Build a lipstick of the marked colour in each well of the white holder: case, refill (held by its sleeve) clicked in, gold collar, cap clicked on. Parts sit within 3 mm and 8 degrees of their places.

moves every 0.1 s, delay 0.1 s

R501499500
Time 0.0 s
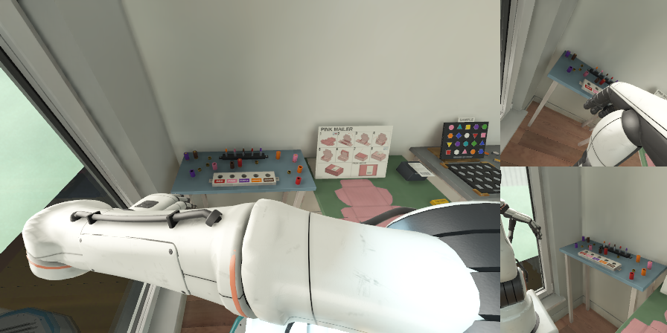C543 R436623314500600501514499599136t521485675i530648677m506649678r482650673l460647646e533533255

Ri499500500m500498500
Ri497500500m500473498r500485502l500497502
Ri494500500m501437479r501441491l502469509
Ri493500499m502424446r502417458l509424494
Rm503448440r503433425l510416454
Rm502480459r502472437l506449436
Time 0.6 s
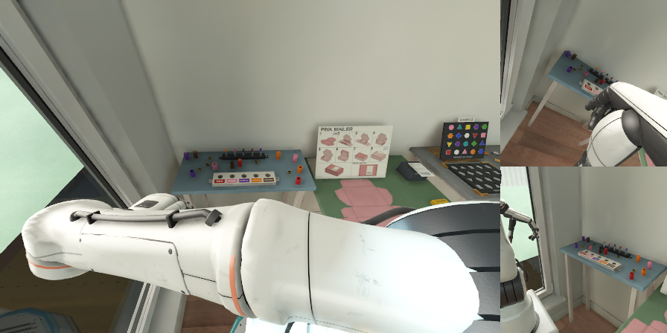C543 R436623314500600500514499599108t521484675i524647677m507582652r483585659l464605654e533533255

Rm501496485r501496469l501488453
Rm500499492r501500493l500502480
Ri500501500m500500494r500500497l501502492
R506499504t500506501i500496500r500500498
R513498509t500511501i500490500
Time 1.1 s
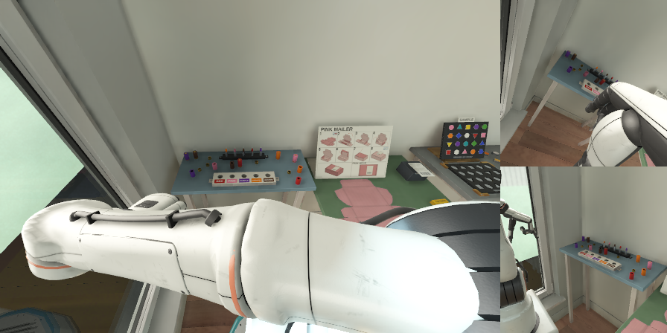C543 R436623314500600501514499599097t521485675i522643678m509562606r486557595l470555586e534533255

R523497517500499500500t500514501i500488500
R533496525500498500500t500513500i500489500
R540495531501498501500t500512500i500488500
R542494533t500512500i500489500
R542494533501499500500t500512500i500489500
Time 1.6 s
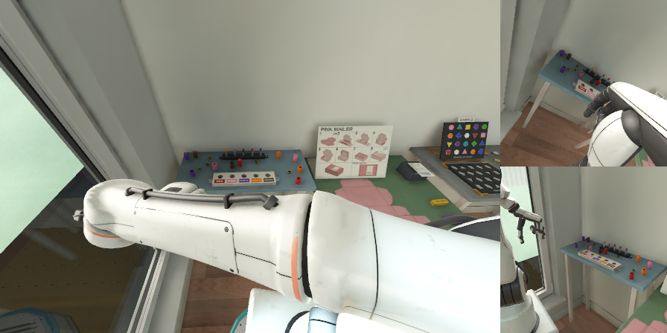C543 R451621326500600500511500599065t522506677i522623678m509562606r486557594l470556585e546533250

R543494534501498499500t500511500i500489500
R544494534502498499500t500510500i500488500
R544494533t500510500i500488500
R543494533502499500500t500510500i500488500
R543494534502498500500t500510500i500495500
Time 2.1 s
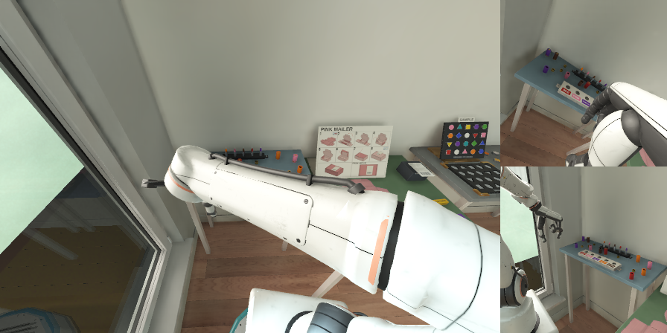C543 R475619345500600501508499600039t522523677i522604678m509562606r486557594l470556585e552534241

R543494533t499510500i499494500
R543494533502499499500t500501500i500495499
R544493534502499499500t501510498i501483497m500500497r500501497l500500497
R544494534502499499500t500504500i499499500m500501500r500501500l500499500
R543494534502498499500t500508499i500495499m500500499r500500499l500500499
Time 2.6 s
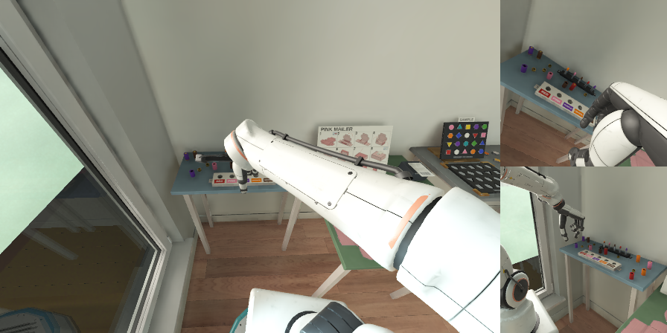C543 R498616363499600501505499600019t522536676i522590677m509562604r486557592l470556583e547534237

R543494535t499499501i499507501m500500502r500500502l501500501
R543494534502499500500
R545494535502499500500r500500501
R545494534502499499500t500499500
R543494534501498499500
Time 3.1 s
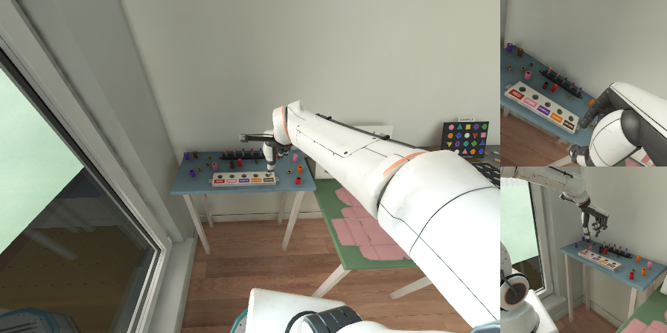C543 R521613381499600502501498600021t521536677i522596678m509562606r486557594l470555584e540533246

R542494533501498499500
R543495534502499499500
R543494534502499499500
R544494534
R541495532501499500500
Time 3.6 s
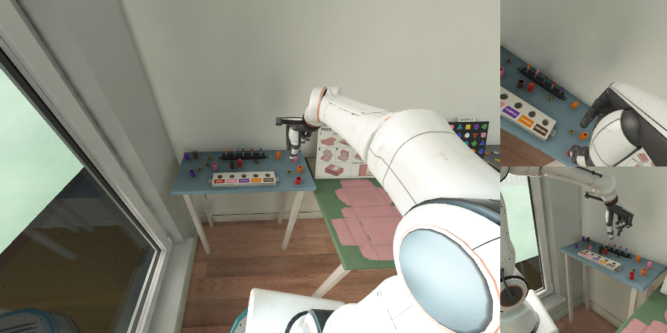C543 R545610399500600503498497600022t521536677i522596678m509562606r486557594l470555584e541533264

R538496530
R531498524
R522501517
R511502508
R504500502
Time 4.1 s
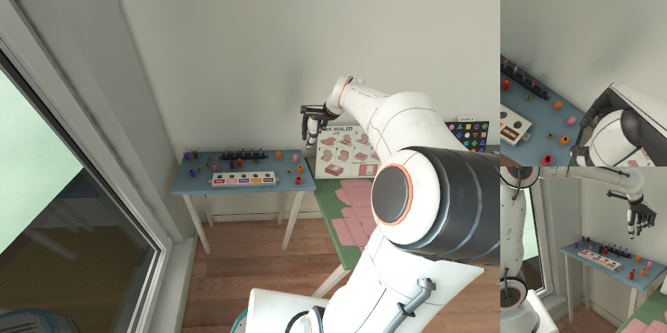C543 R561610412499600503497497600022t521536677i522596678m509562606r486557594l470555584e545536277

hold
R500499499
hold
R500501499
R500505498e500505499
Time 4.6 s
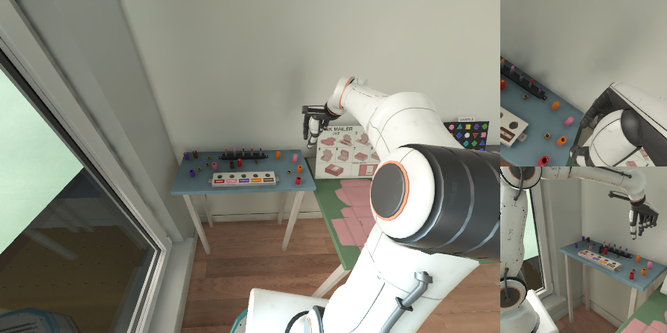C543 R562610413500600504497496600022t521536677i522596678m509562606r486557594l470555584e545536277

R500510499e500512499
R500516499e500518499
R500520499e500520499
R500525499e500521500
R500523499e500520500
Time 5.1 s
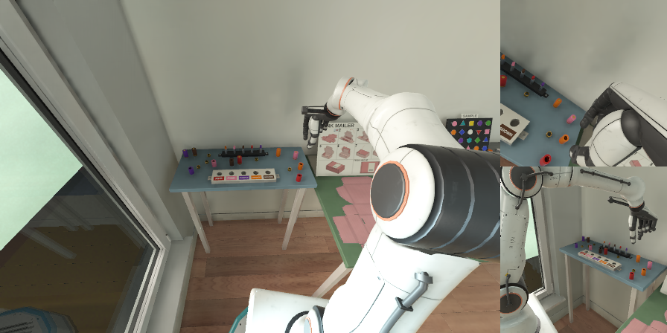C543 R562610413500600504497496600022t521536677i522596678m509562606r486557594l470555584e545537277

R500521498e500520499
R500518498e500520499
R501519499e500520500
R501519499e500520500
R500519499e500520500
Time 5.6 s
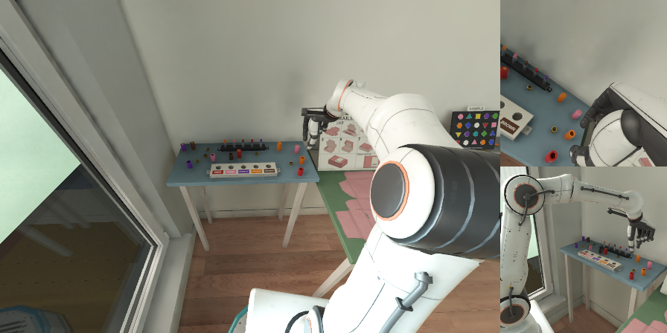C543 R562612413500600504497496600022t521536677i522596678m509562606r486557594l470555584e545537277

R500518499e500520499
R500519499e500520500
R500518499e500520499
R500519499e500521499
R500520499e500521499
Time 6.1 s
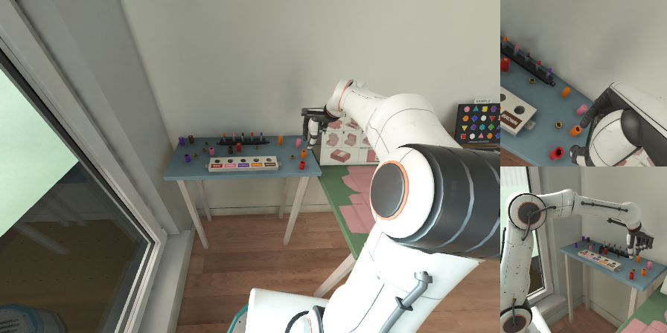C543 R562611413500600504497496600022t521536677i522596678m509562606r486557594l470555584e545537277

R501520499e500521499
R500520499e500521499
R500520499e500521499
R500520499e500521499
R501518499e500520499
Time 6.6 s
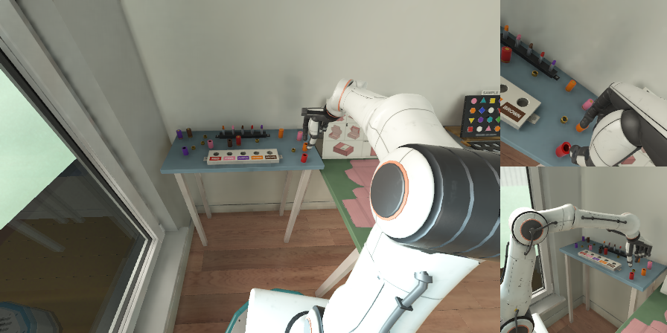C543 R562611413500600504497496600022t521536677i522596678m509562606r486557594l470555584e545537277

R501515499e500520499
R500512499e500518499
R500506499e500511499
hold
hold
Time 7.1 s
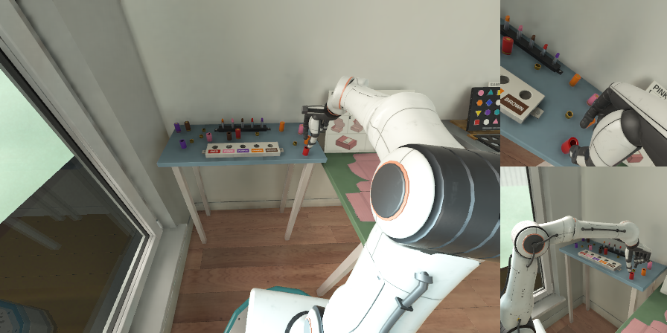C543 R562609413500600504497496600022t521536677i522596678m509562606r486557594l470555584e545536277

hold
hold
hold
R501505496
R503511494
R503516495
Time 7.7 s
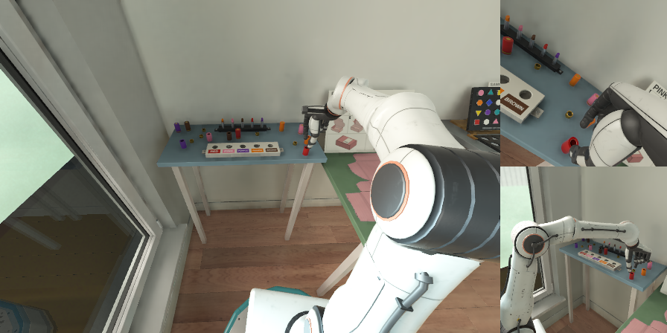C543 R562611412500600503497496600022t521536677i522596678m509562606r486557594l470555584e545536276

R501516497t500503500i500498500
R500514498t500505500i500496500
R500509499t500505500i500496500
R500504499t500504500i500496500
R500501499t500504500i500496500
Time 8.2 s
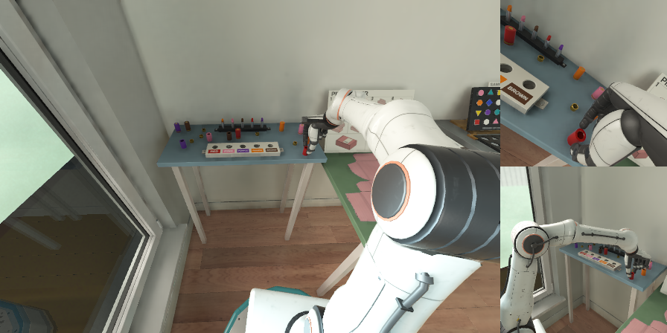C543 R563618411500600504497496600016t521540677i522593678m509562606r486557594l470555584e545536277

Rt500504500i500495500
Rt500504500i500495500
Rt500504500i500495500
Rt500503499i500496499m500500499r500500499
Rt500508497i501492497m500500496r500500496l500501497
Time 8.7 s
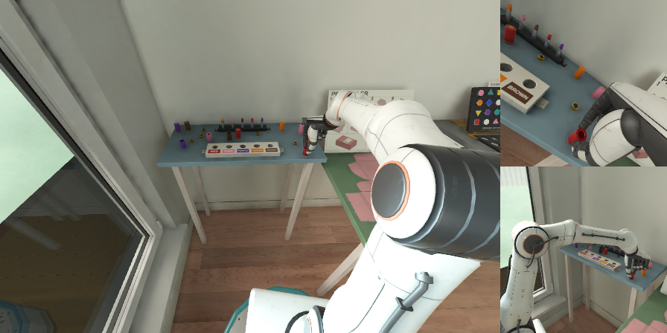C543 R563618411500600504497496600009t521545677i522588679m509562606r486557594l470555584e545536277

Rt501512496i502488496m500499495l501500496
Ri502490497m500500495r500500496l501501496
Rt501512497i502489497m500500495r500500496l501501496
Rm500500496r500500496
Ri501489497m500500496r500501496l500501497
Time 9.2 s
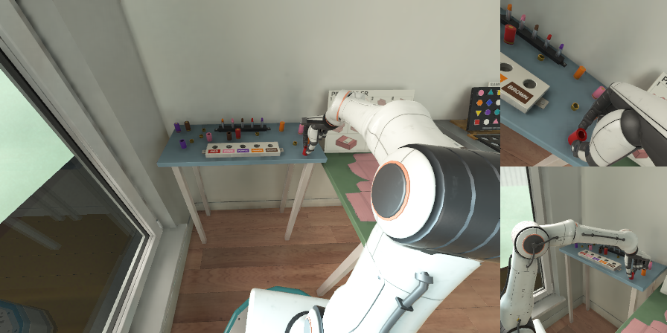C543 R563619411500600504497496600008t522546676i523587678m509562598r486557587l470557578e545536277

Rm500500496r500501496l500501497
Rm500500496r500501496l500501497
R499495499m500500496r499501496l500501497
R497487499m500501496
R486482499r499502498l500501498
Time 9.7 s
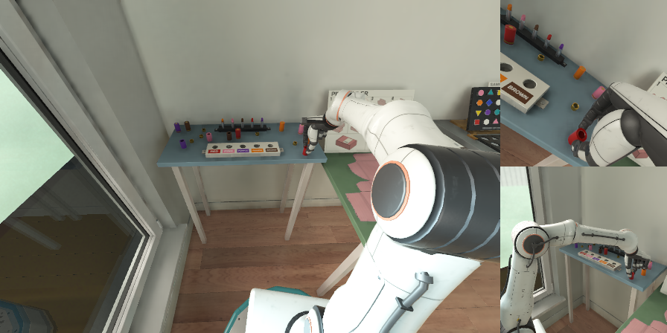C543 R562617411500600504497496600008t522546676i522587678m509562592r486559581l469559574e545536276

R470483500m500502498
R457486501
R451491502r500502499
R448496502
R447498502
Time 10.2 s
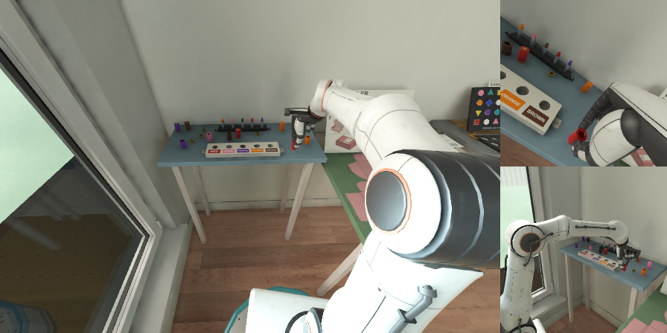C543 R545611412500600504497496600009t522546676i522587678m509564589r485560580l469559572e542535274

R447498502
R448498502
R448499502500499501500
R447499502
R448498502
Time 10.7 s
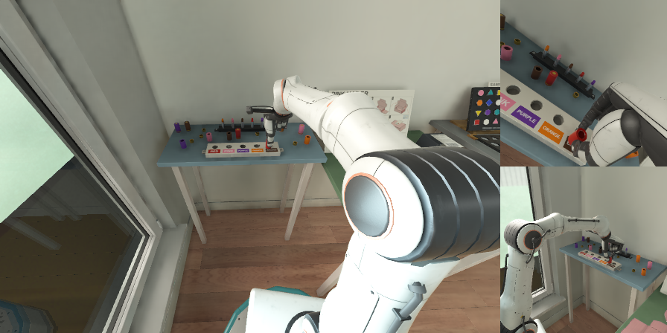C543 R514610414500600503497497600009t522546676i522587678m509564589r486561579l469559572e535536278

R449499502
R449498502
R448498502
R448498502
R449499502
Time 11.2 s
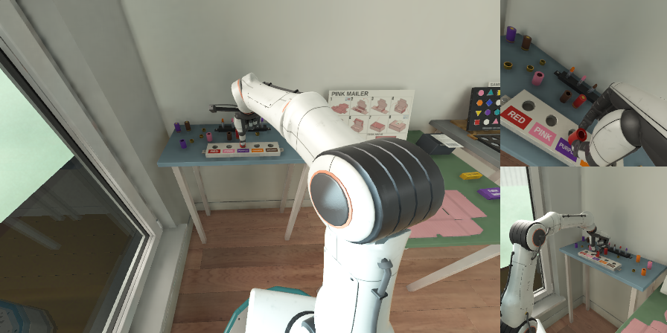C543 R488610416500600504497496600009t522546676i522587678m509564589r486561579l469559572e529538283

R450499501
R454499501
R461500501
R474502501
R487502500
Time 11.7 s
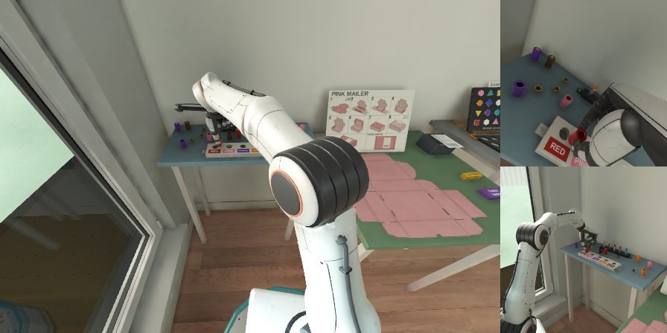C543 R460610418500600504497496600009t522546676i522587678m509564589r486561579l469559572e517545292

R495500499
R500499499
hold
hold
hold
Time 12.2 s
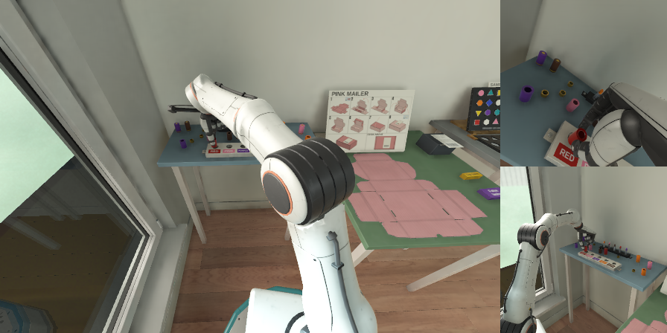C543 R458611418500600504497496600009t522546676i522587678m509564589r486561579l469559572e516545292

hold
R502498499
hold
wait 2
R501500500
R502501502
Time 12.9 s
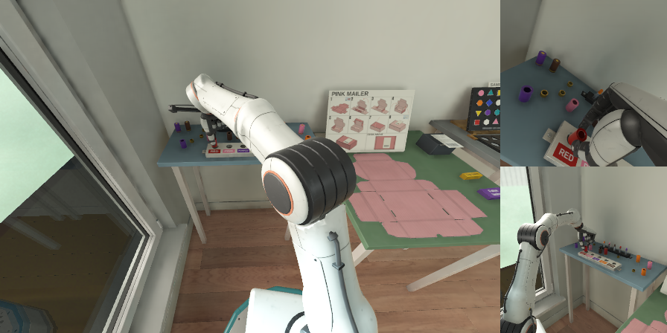C543 R458611418499600504497496600009t522546676i522587678m509564589r486561579l469559572e517545292

R502502503501500500500
R502503503
R502506501
R501509500
R500510499
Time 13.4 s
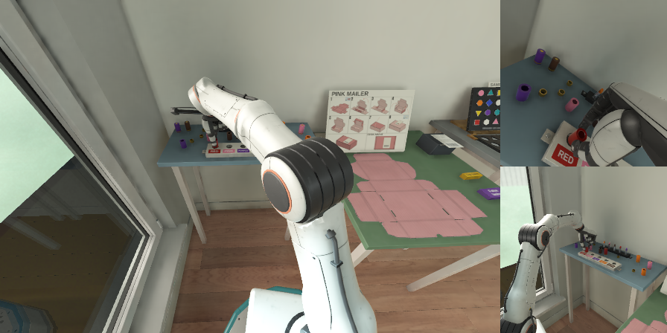C543 R459614420500600505497495600009t522546676i522587678m509564589r486561579l469559572e516546293

R500509499
R501505499
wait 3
Rt500506499i501494499
Rt499500500i500499500
R501499499t500499500i500501500
Rt500498500i500502500
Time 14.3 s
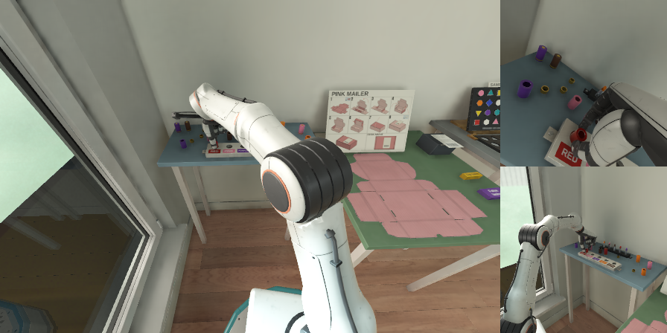C543 R459617420500600505497495600010t522545676i522588678m509564589r486561579l469559572e516546294

Rt500498500
Rt500498500i499503500
Rt500494500i499507500m500497504r500497504l501498504
Rt500494500m500499505r500498504l500498504
Rm499499510r500497509l501497508
